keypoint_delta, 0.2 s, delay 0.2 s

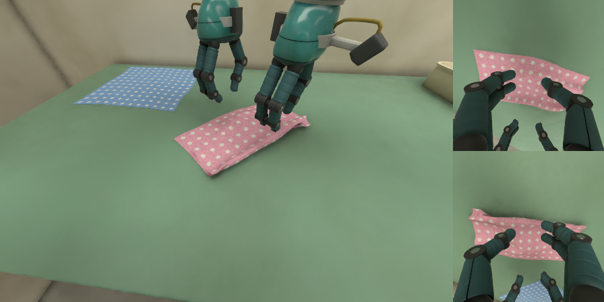R 95 160 249, -4 100 4, -69 0 -72, 42, tips 0 -30 146, 12 28 147, -12 29 147. L -4 159 342, 5 100 -4, 70 0 72, 42, tips 0 30 146, 12 -29 147, -12 -29 146. Base. Head 7 46. Camera 241, 0 72 70, 100 0 0

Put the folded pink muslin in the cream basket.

R481519507510499500492500507t500500500i500500500m500500500 L512519502509499494491500502t500500500i500499500m500500500 B500500500
